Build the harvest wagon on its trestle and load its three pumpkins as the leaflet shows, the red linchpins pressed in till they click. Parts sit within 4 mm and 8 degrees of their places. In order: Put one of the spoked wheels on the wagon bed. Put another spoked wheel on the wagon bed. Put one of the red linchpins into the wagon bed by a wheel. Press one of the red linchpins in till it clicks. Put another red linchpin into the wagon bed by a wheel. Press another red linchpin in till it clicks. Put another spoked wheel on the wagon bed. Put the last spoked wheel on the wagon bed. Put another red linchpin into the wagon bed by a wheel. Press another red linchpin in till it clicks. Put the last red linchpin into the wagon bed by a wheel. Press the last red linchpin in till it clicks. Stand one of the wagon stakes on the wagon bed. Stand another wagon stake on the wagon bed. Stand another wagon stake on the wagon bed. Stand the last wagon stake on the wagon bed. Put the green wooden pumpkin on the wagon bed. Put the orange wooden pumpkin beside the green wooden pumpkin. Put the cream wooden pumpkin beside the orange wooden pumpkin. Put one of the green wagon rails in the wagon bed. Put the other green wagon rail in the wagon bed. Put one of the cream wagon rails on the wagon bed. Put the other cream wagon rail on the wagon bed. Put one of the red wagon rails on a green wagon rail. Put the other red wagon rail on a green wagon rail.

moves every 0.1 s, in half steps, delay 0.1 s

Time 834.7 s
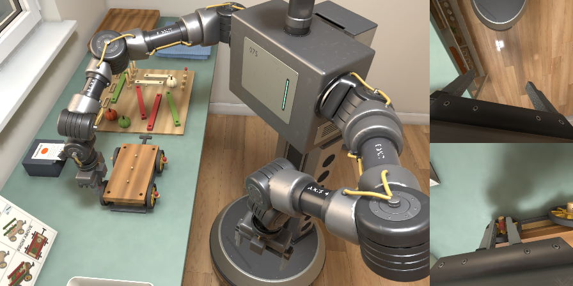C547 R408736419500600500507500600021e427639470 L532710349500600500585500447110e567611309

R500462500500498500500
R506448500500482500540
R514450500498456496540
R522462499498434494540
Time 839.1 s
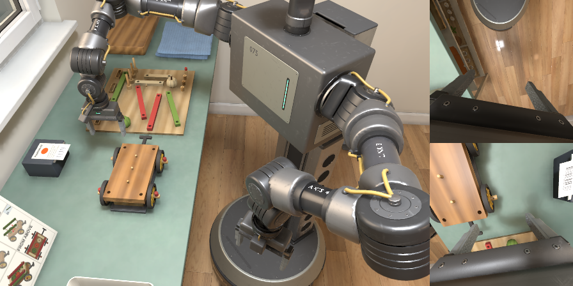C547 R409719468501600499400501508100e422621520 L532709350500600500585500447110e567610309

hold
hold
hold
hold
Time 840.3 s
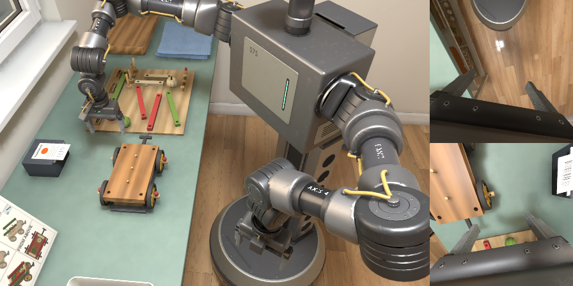C547 R408720470501600500400501508100e422621521 L531710350500600500584500446110e566611309

L498500502 B500500460
R498500504 B500500448
R500500506 L496498504 B500500438
B500500430
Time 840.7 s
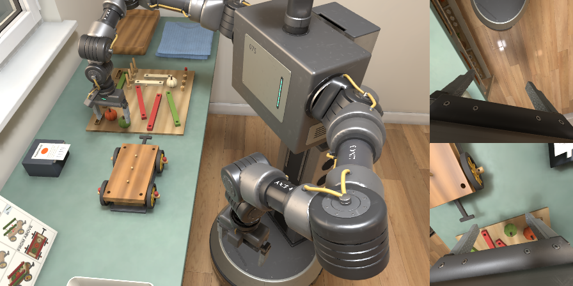C547 R410720490501600500402501520100e429621536 L518710355500600500577500436110e550611310

R502500502 B500500424
R500500502500502502500 B500500423
B500500423
R500500500500500500500 B500500426
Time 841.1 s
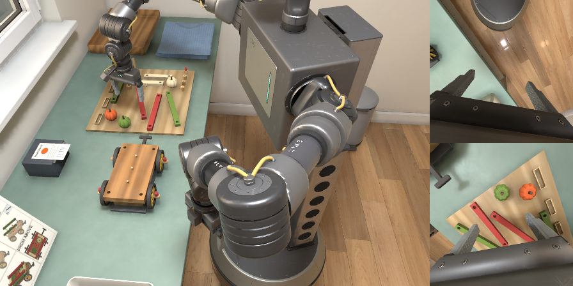C547 R420720523500600500409500542100e448621564 L495710368500600500561500421110e518610317

B500500431
B500500438
B500500448
R500498498 B500500461
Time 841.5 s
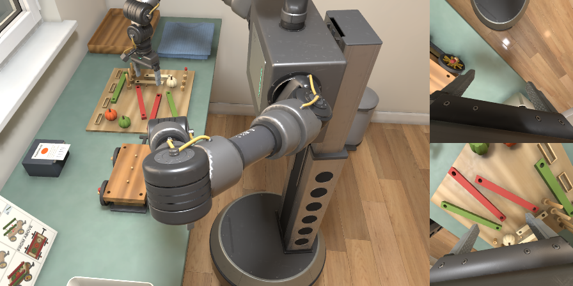C547 R435720550500600500419500558100e471621585 L478710383500600500545500411110e490610329

R500498496 B500500475
L502500496 B500500489
R498498494
hold
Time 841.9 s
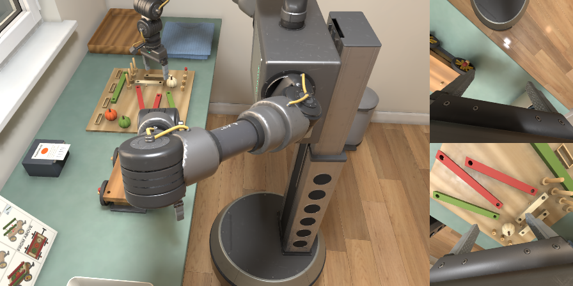C547 R440720558500600500423500563100e481621593 L474709389500600500539500408110e479610336

hold
L500500500
hold
hold
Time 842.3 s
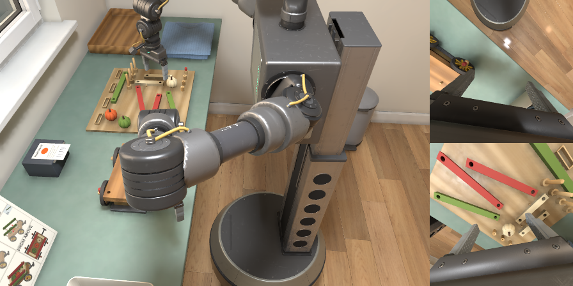C547 R440720558500600500423500563100e481621592 L474710389500600500539500408110e480610336

R500500500
hold
hold
hold
R512502518500506500460
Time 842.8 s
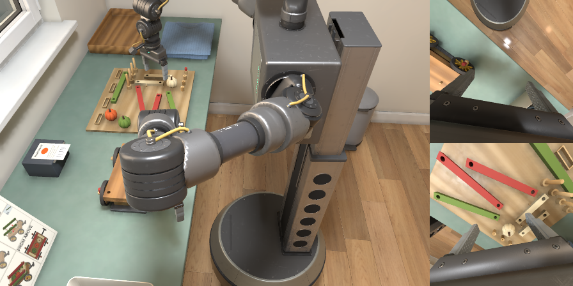C547 R440720557500600500423500563100e481621592 L474710388500600500539500408110e480611336

R525504541500512500460
R540506567500518500460
R552508583500522500460
R560512598500526500460e584530570
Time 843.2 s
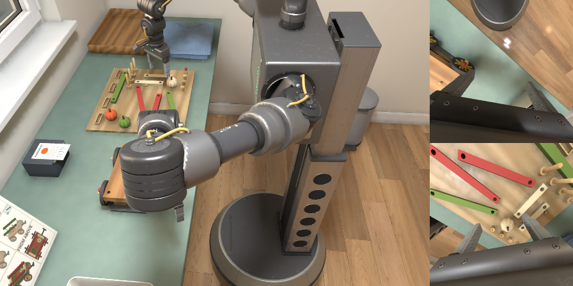C547 R444720565500600500427500569080e487622598 L474710388500600500539500408110e480611336

R561514602500528500466
R563520604500530500500
R562524600500528500500
R554530587500524500500
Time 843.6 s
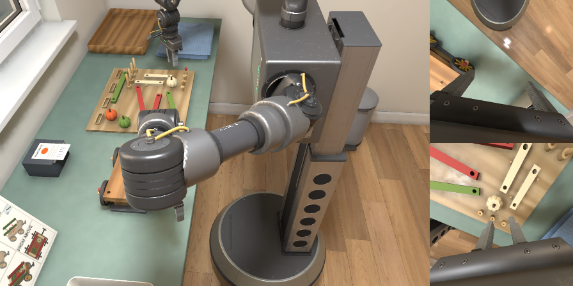C547 R457723585500600500442500582032e505628611 L474710389500600500539500408110e480610336

R544534573502520500500
R527538545502514500500e532526515
R513538520
R502524504
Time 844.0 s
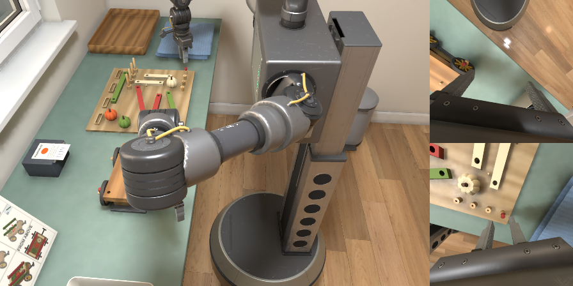C547 R466730600500600500455500589032e517633617 L474709389500600500539500408110e480610336

hold
hold
hold
hold
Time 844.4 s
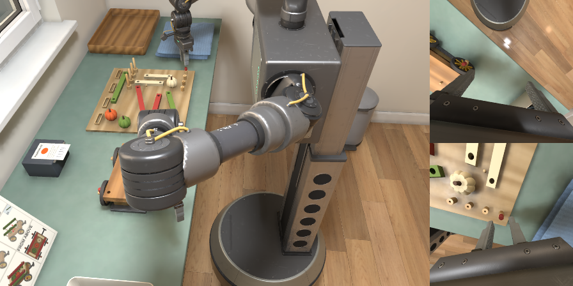C547 R466733601500600500455500589032e517634617 L474710388500600500539500408110e480610336

R500522500
R500542498
R502550498
R500544500e494524496
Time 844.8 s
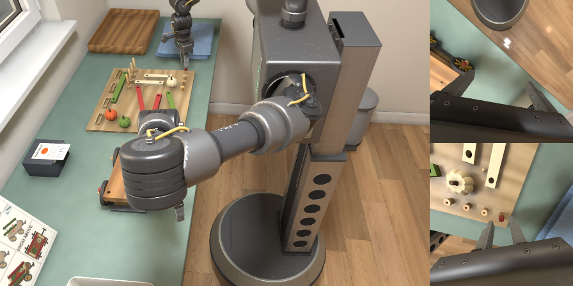C547 R466737600500600500455500589032e515636616 L474710388500600500539500408110e480610336

R500528500
hold
hold
R500498500500500500468
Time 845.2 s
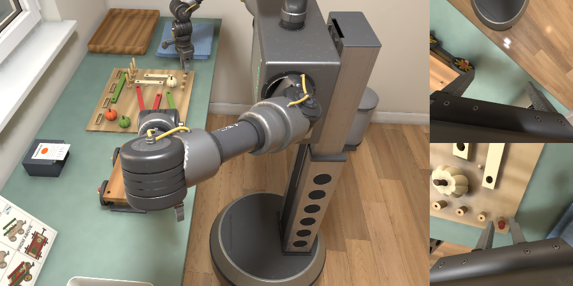C547 R466743600500600500455500589032e514639616 L474709389500600500539500408110e480611336

hold
hold
hold
hold
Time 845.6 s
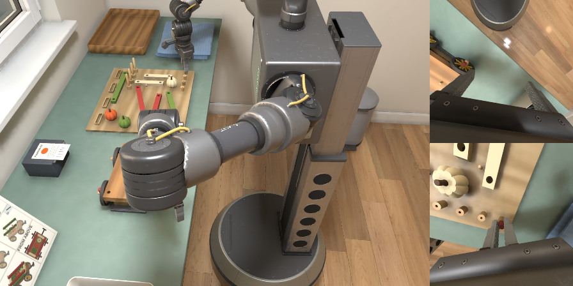C547 R466743600500600500455500589012e514639616 L474710388500600500539500408110e480611336

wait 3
R500476500
R498452494500502500500
R481438472500510500500
R461440447500522500500
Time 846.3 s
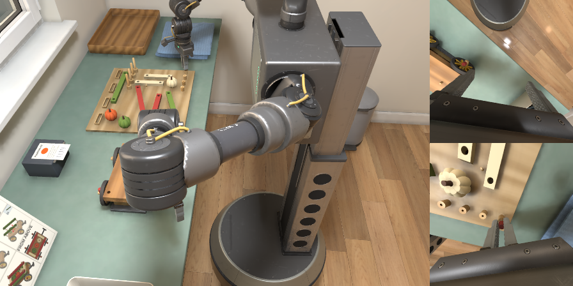C547 R466739600500600500456500590011e516637616 L474710389500600500539500408110e480611336

R442448421500530498500
R428456404498536498500
R427464398498538500500
R432470406500538500500
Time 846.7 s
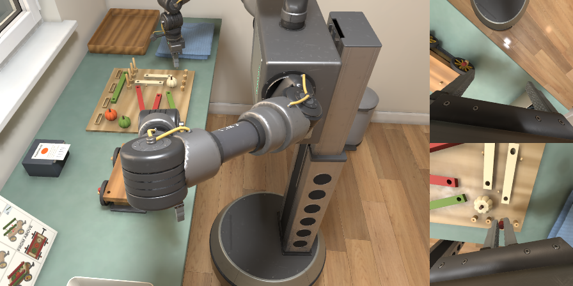C547 R455728586500600500474500597011e504634611 L474710388500600500539500408110e480611336

R448478425500530500500e431486452
R463486447500520500500
R481494474500510500500
R492500490
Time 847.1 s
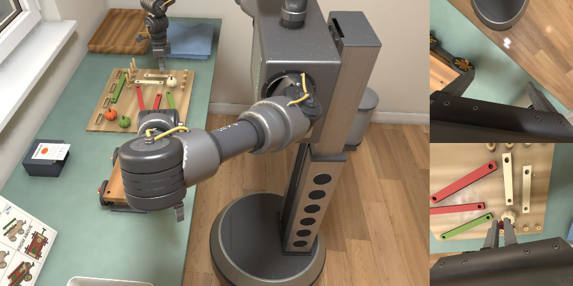C547 R444723570500600500495500600011e490631602 L474710388500600500539500408110e479610336

hold
hold
R502498500
B500500504
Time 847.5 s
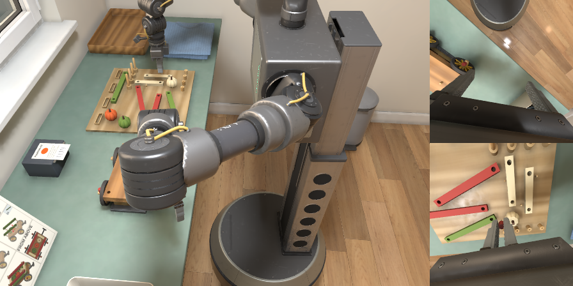C547 R443723569500600500497500600011e489631601 L474710389500600500539500408110e479610336

B500500515
R500500500 B500500531
R498500498 L502500496 B500500547
R498498494 B500500559
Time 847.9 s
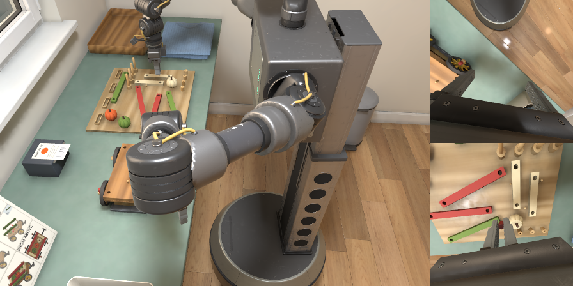C547 R439723564500600499492501600011e483631598 L477709385500600500543500410110e485610332

B500500568
B500500573
R500500500 B500500573
B500500569
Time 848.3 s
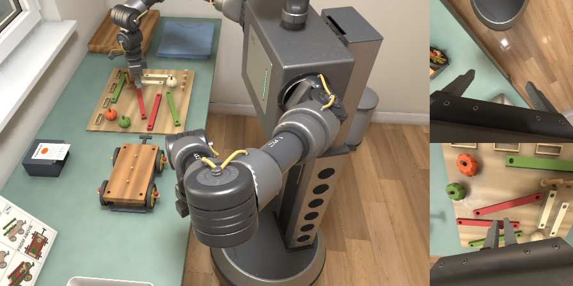C547 R422723537500600500474500597011e459631580 L493710369500600500559500419110e511610319

B500500559
B500500548
B500500534
R500500504 B500500518
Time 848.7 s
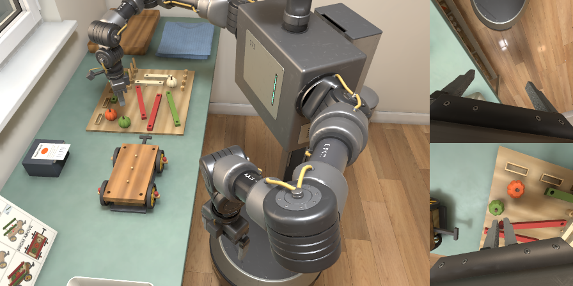C547 R411723511500600500457500590011e440631559 L511710358500600500572500431110e537610312

R500500506 L498500502
hold
hold
hold
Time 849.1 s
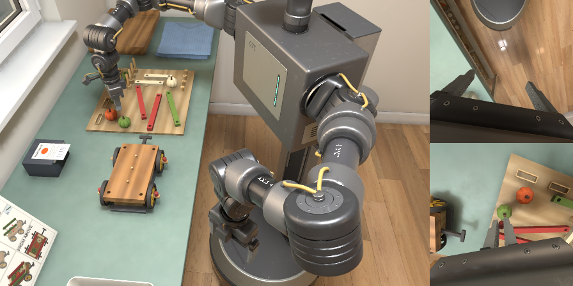C547 R409723506500600500454500589011e437631555 L514710356500600500575500433110e542611311

L500500500
hold
hold
R501498476500508500500e491486480
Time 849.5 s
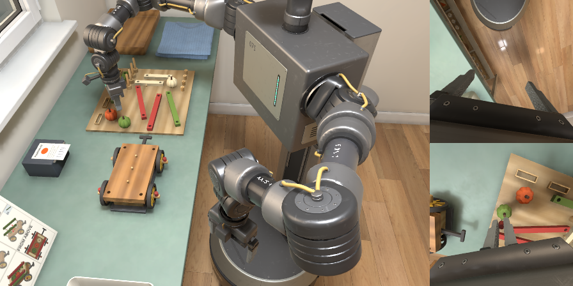C547 R409723506500600500455500589011e437631555 L514710356500600500575500433110e541610311

R501494448500516500500e481482454
R502488414500526500500e474486431
R505488392500532500500e470492409
R505490378500536500500e471482393
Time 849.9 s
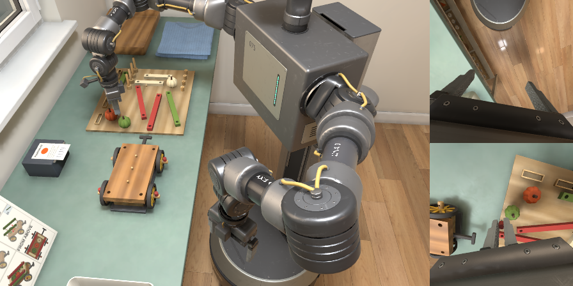C547 R409722497500600500464500593011e434629547 L514710357500600500575500433110e541611311

R505492372500540500500e475484383
R505498374500540500500
R503502380500538500500
R502516402500530500500
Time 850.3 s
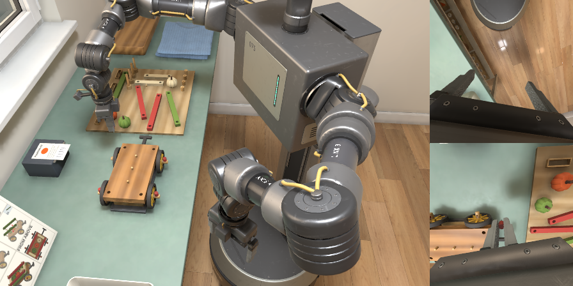C547 R410720472500600500491500600011e429627524 L514710357500600500575500433110e541611311

R502528430500522502500
R503540464
R500542488
R500530502498500500500
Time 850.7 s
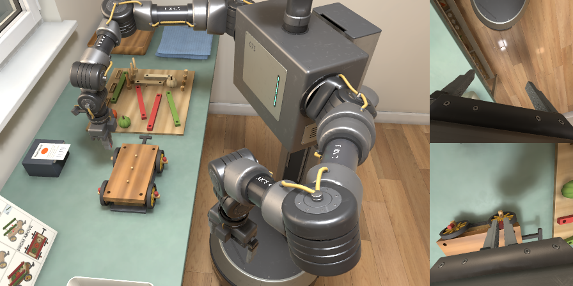C547 R411725456500600501507499600011e428632509 L514710356500600500575500433110e541610311

hold
hold
hold
hold
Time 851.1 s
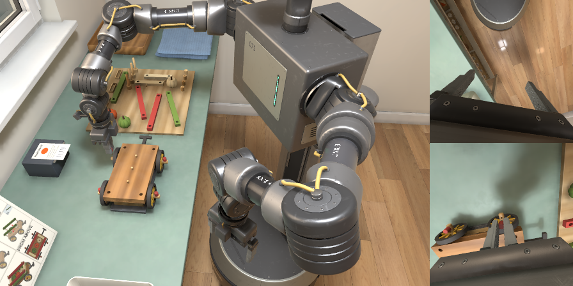C547 R411729456500600500507500600011e428635509 L514710357500600500575500433110e541610311

R502510500
R504520500
R504524500
R500518498
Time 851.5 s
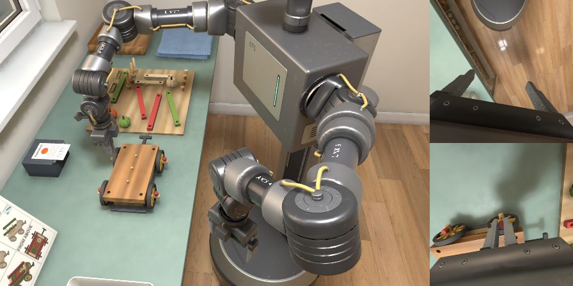C547 R411731456500600500507500600011e428636509 L514710357500600500575500433110e541611311

R500510498
hold
hold
R500510500
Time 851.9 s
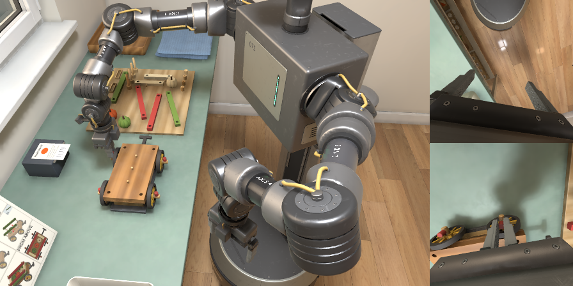C547 R411733456500600500507500600011e428638508 L514710356500600500575500433110e541611311

R500518502
R500516500500502500500
R500510500500502500510
hold
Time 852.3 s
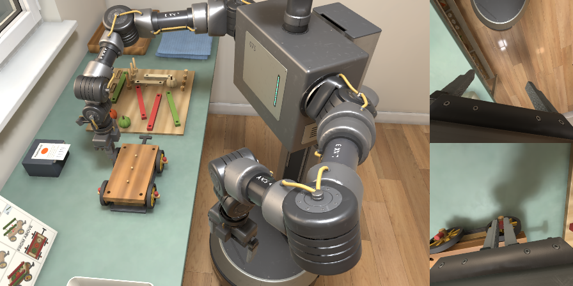C547 R411736456500600500508500600011e428639508 L514710357500600500575500433110e541611311

hold
hold
R502494500
R502474500500498500500
